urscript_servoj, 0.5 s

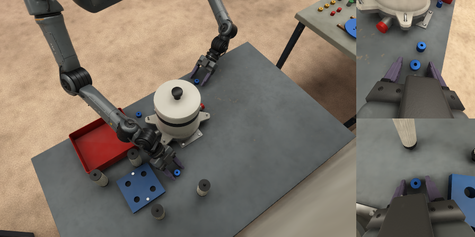R joints 26 14 -24 60 -17 -32 27, 693 -200 19, 69 17 -71, 24 -97 0, 50. L joints 5 46 -30 90 -56 8 10, 382 192 20, 13 -78 -61, -99 -16 0, 67. Torso joints 483. Base. Camera 913 -360 994, -38 30 -88, 63 78 -1
servoj([0.4618, 0.2497, -0.4151, 1.0413, -0.2895, -0.5597, 0.4714]) # right
rq_move(118) # right
servoj([0.0920, 0.8110, -0.5194, 1.5652, -0.9818, 0.1419, 0.1714]) # left
rq_move(74) # left
set_torso([0.483])
set_base([0.000, 0.000, 0.0000])

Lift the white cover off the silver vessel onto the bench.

servoj([0.4446, 0.2623, -0.4031, 1.1047, -0.3076, -0.6004, 0.4869]) # right
servoj([0.0780, 0.8437, -0.4915, 1.6182, -0.9924, 0.1455, 0.2090]) # left
rq_move(66) # left
set_base([0.000, 0.000, 0.0002])
